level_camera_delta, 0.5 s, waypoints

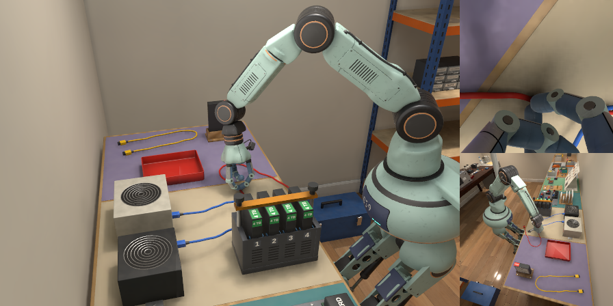R 20 745 1085, 10 96 -24, 38 -26 -89, 10, tips 0 27 99, 6 -1 139, -6 0 139. Base. Camera 757, -1 49 87, 100 2 0

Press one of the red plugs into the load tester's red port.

R495504512500500500500t500500502i490498495m510498494
